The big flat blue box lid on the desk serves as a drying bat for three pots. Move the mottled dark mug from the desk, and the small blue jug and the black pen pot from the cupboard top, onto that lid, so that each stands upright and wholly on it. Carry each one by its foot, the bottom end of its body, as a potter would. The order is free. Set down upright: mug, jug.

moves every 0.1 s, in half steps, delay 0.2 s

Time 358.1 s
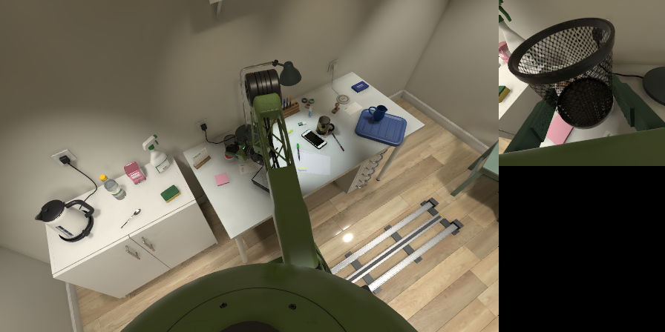C556 R461808490425538554558500581079e501668445

B519432427
B522434428
B524437429
B527441431
B530446433
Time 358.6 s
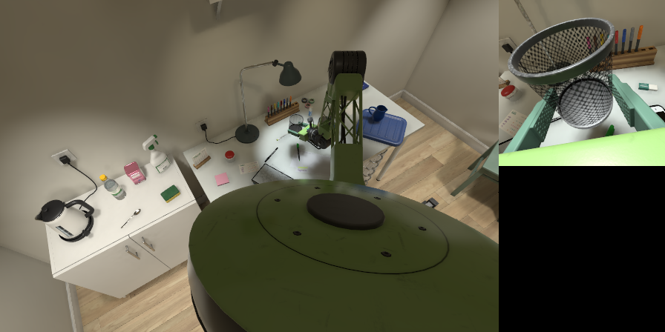C556 R556808523442538573578500562079e583668468

B530450436
B530455440
B530460443
B529465447
B527470451
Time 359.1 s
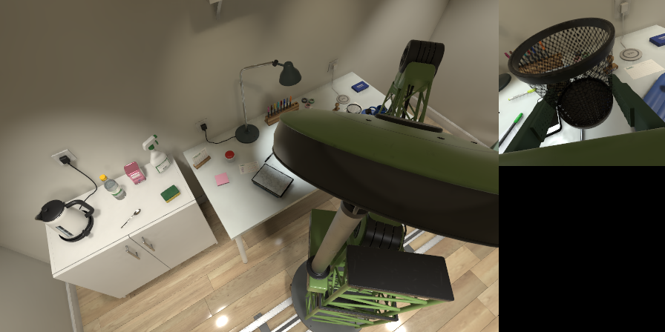C556 R632808536460538584590500543079e654668476

B525474456
B523478461
B520482466
B517486472
B513489478
